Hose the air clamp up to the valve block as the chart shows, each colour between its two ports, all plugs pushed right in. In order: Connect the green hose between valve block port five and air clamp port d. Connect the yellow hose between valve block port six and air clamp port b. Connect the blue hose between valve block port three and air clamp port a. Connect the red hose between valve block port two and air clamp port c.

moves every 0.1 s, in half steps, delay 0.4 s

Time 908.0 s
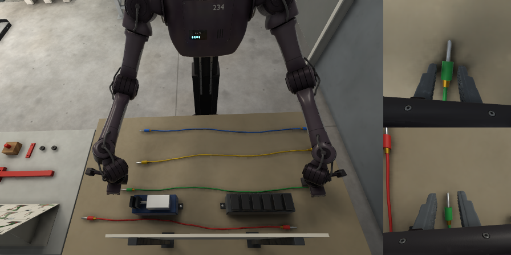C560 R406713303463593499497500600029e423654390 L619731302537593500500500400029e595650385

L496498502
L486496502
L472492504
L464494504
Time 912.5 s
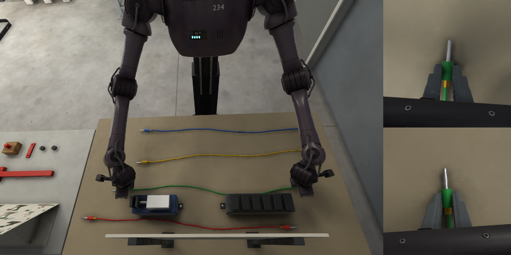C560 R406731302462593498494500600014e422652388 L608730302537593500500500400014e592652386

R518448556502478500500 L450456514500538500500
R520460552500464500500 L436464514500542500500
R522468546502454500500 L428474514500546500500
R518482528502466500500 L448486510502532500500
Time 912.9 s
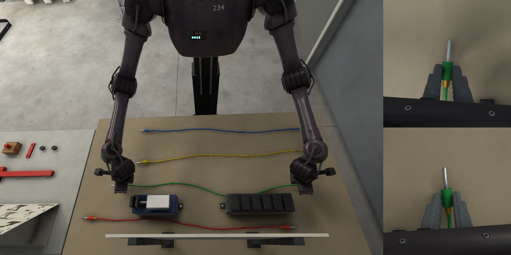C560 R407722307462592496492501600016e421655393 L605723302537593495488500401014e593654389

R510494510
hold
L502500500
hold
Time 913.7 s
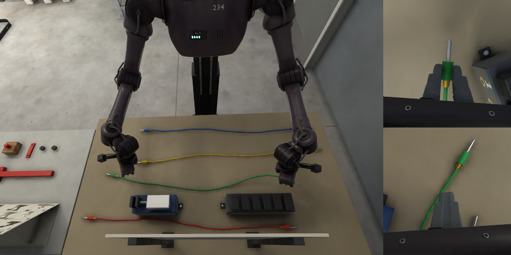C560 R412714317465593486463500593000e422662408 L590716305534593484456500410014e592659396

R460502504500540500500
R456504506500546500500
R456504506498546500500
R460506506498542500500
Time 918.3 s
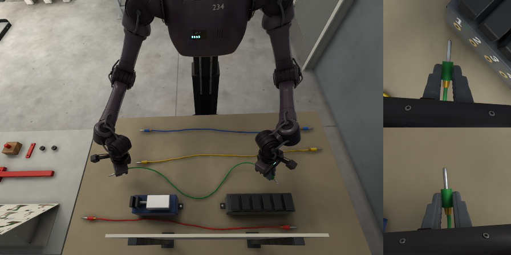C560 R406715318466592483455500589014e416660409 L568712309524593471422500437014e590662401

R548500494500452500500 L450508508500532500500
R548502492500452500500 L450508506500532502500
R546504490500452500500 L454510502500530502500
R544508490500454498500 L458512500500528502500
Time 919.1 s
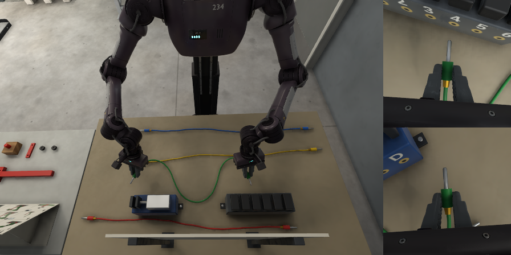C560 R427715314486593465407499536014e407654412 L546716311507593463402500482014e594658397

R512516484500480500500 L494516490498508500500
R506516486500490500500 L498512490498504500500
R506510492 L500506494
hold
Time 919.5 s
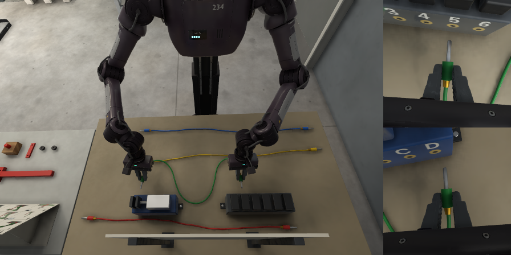C560 R434719310497593462400500507014e405652409 L539720309501593463400500497014e594656394

hold
hold
hold
R500498502 L502500502
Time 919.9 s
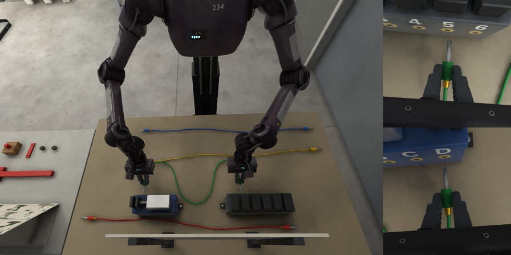C560 R435722307500593462400500500014e406652406 L539722307500593462400500500014e594655392

hold
L504500502
hold
hold
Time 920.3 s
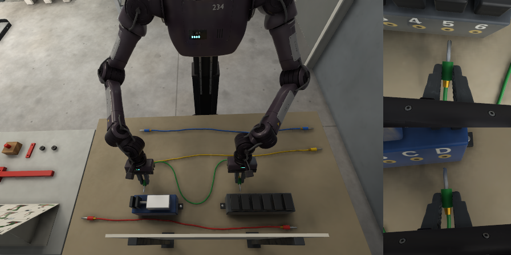C560 R435722308500593462400500500014e406652406 L539722307500593462400500500014e594655392

L500498502
R500498500 L500498500
R500500494500498500500 L504498492502500500500
R500500486502496500500 L506500486
R500500484 L504500486
R502498484 L502498486
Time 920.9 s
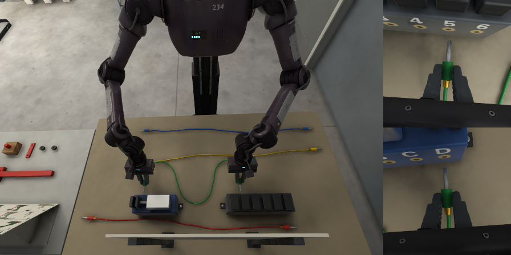C560 R435722308500593462400500501014e406652406 L539722307500593462400500500014e594655392

R502498488 L500496486
R502496488 L500498490
L500498494
hold
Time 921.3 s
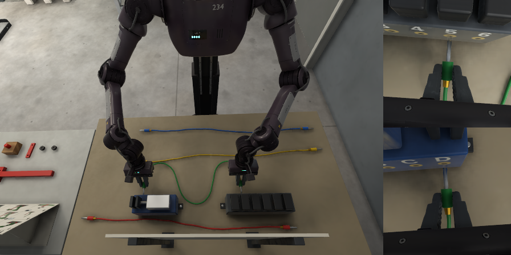C560 R434723305500593463400500499014e408652404 L540723305500593463400500500014e593655390

hold
hold
hold
hold
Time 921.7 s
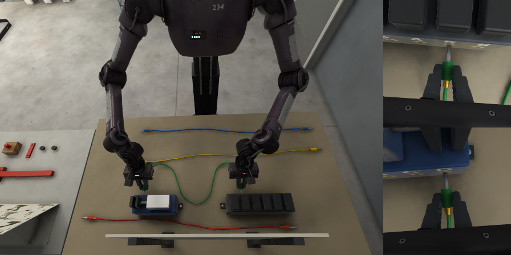C560 R435723302500593463400500499014e409652401 L540723302500593463400500500014e591654389

R500498494 L502498496
R500498486 L502498488
R502498482 L500498482
R502498478 L500498476
R500498474 L500498472
R500498476 L500498476
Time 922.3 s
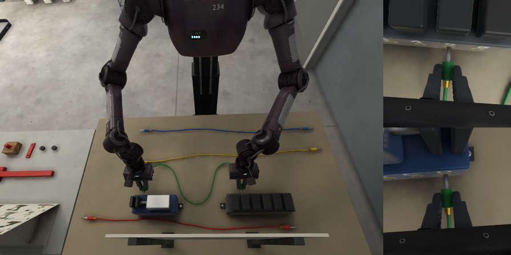C560 R435723301500593463400500498014e410652400 L540723301500593463400500501014e591654388

R502498472 L500496472
R502498470 L500498470
R500498468 L500498468
R500498472 L500498476
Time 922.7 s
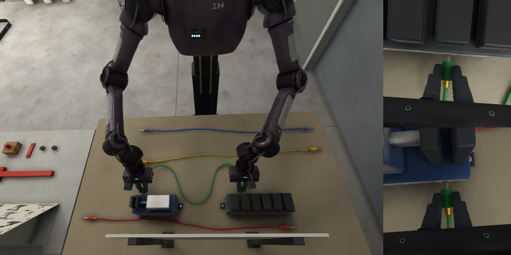C560 R435722299500593464400500498014e411651397 L540723299500593464400500501014e589653386

R500498482
L500496484
hold
R500498484
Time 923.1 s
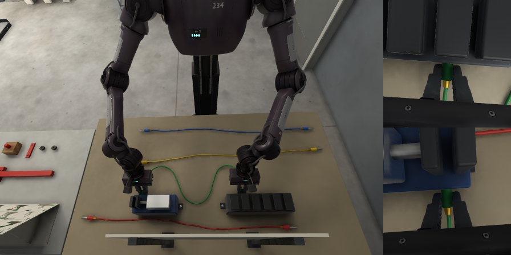C560 R435723296500594465400500498015e413651395 L540723296500594465400500501014e587652384

R500498492 L500496492e510494498
R502498500 L500496500
R502498504 L500496506
R500496508 L500496508
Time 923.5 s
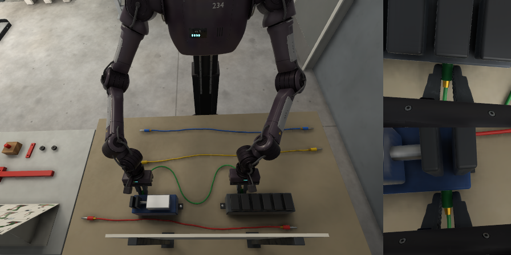C560 R435723296500594465400499498014e413651394 L540723296500594465400500500014e586652383

L500496508
hold
hold
hold
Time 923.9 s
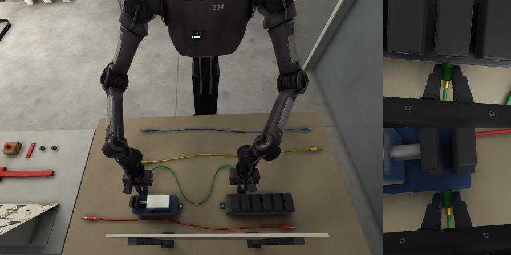C560 R435723296500593464400500499014e412651396 L540723296500593464400500500014e589652384

R502496508500500500514 L500496508500500500515
hold
hold
hold
L502496506
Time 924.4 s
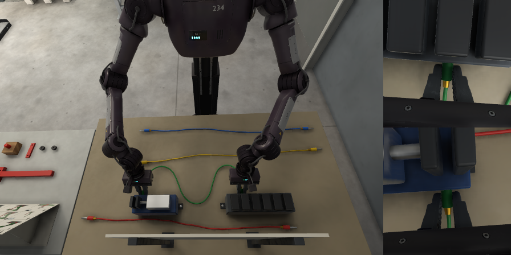C560 R435723296500593463400500499014e411651397 L540723296500593463400500500014e589653385

R500500500
R502498498500502500500 L504498500
R502486506500510500500e498498496 L514478514500492500500
R500472516500518500500 L532458532500484500500
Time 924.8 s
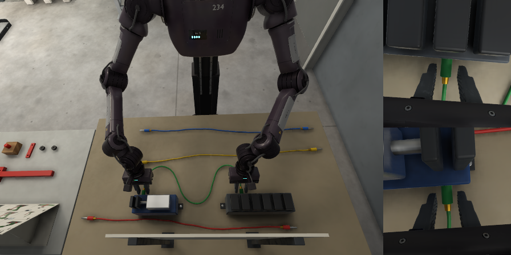C560 R435722298500593463400500499028e411652398 L539722297500593463400500500029e589653385

R498464526500528500500 L558456548498472500500
R498466530500538500500 L580466556500458500500
R498472536500544500500 L596478558500450500500
R498478538500546500500 L600488554500448500500
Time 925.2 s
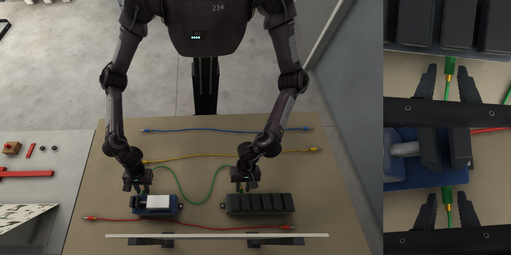C560 R435721298499593464400500504028e411651397 L541719299501593463400500496029e590653386

R496484540500546502500 L600494552502448498500e504520548
R494490542500546502500 L596496552502448498500e488524550
R492494544500546500500 L594498550500448500500e470534560
R492496544500546500500 L596502552500446500500e466532560
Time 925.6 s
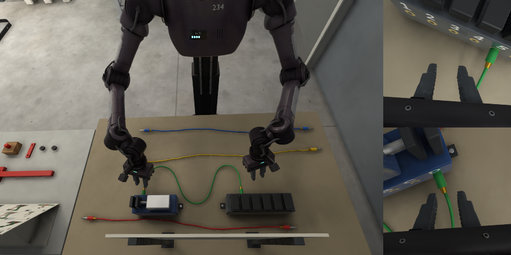C560 R434714305488593465406501533028e412654401 L559712310512593465406499465029e595658397

R494498544500546500500 L596502554502446498500e476522546
R494500544500548500500 L596502552502448498500e484510534
R494504544500548502500 L598506550500448498500e492506528
R494506544502546502500 L598508550500448500500e498506522
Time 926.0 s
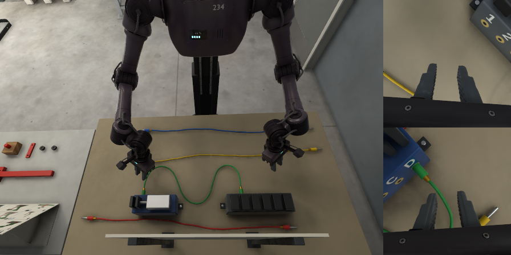C560 R432712314477593471423500564028e419660407 L580712321525593472427499432029e593664411

R492506544500546502500 L600506550500448500500
R492508544500544500500 L598508550500448498500
R492512540500540500500 L594510550500454498500
R494514534500534500500 L584512544500462498500
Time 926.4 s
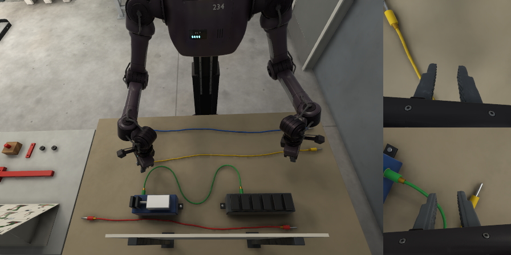C560 R431713323468593482451500587028e429666413 L602713331534593485459500409029e589667420

R494516528500524502500 L566514534500474498500
R496518520500516502500 L546516524500488500500
R496514510500508500500 L522510514
R498504504
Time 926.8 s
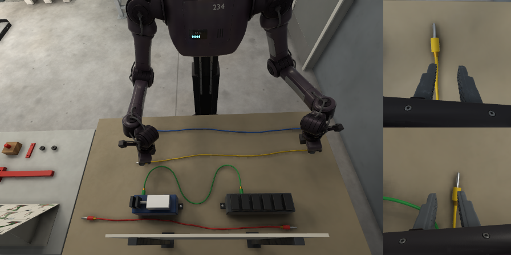C560 R430715332464593493482500598028e434669418 L624715342537593498495500400029e590667425

L498498502
hold
hold
hold
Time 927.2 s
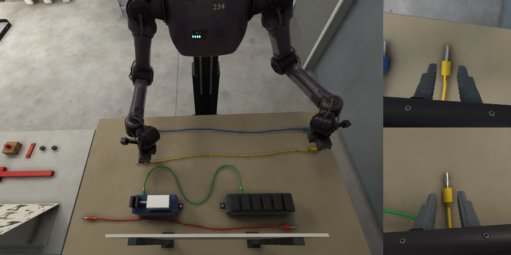C560 R429718335463593497492500600028e433669420 L632718346537593502504500400029e594666427

R498500500
L496498500
hold
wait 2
R500522502500502500500 L500520504500498500500
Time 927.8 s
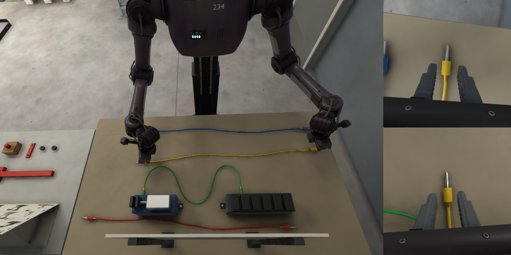C560 R429718335463593497492500600028e433669420 L632718346537593501504500400029e595666427

R500542504500504500500 L500540504500496500500
R498544504500504500500 L500544504
R498540502 L498538504e532482498
R498532502 L498530504
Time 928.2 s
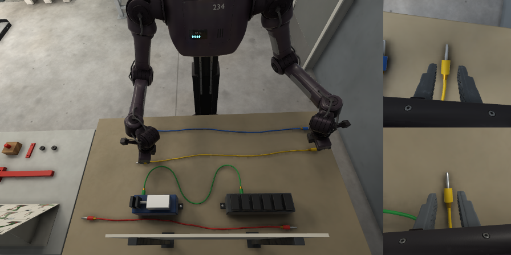C560 R429719335463593497492500600028e433669420 L632719346537593501504500400029e595666427

R498522502 L500522502
R498512502 L498512502
hold
hold
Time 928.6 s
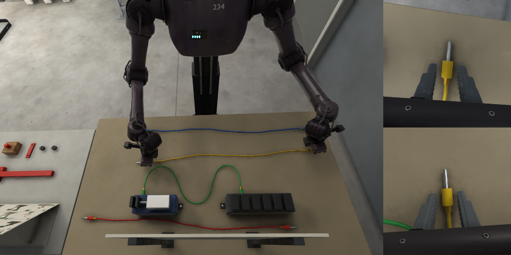C560 R429729335462593498494499600028e427667418 L632728346537593502506500400029e601662428

hold
R500498502500500500471 L498498502500500498471
hold
L500498502500500500500
hold
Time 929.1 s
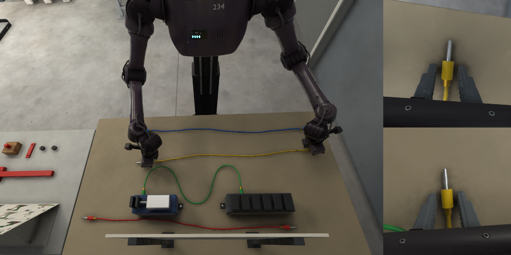C560 R429731335463593498494500600028e425666418 L632731346537593502505500400029e603661428

hold
hold
R498490502500496500500 L494484504500502500500
R500476502500488500500 L486458508500506500500
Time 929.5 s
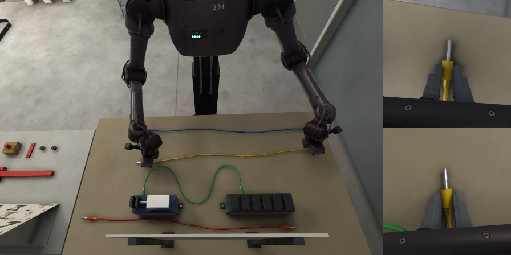C560 R429731335463593498494500600015e425666418 L632731346538593502506500400014e604661428

R502464500498478500500 L466440516500516500500
R504460498500470500500 L438438522500528500500
R508460494500466500500 L412444518500538500500
R518460488500460500500e510502492 L390454510502544500500
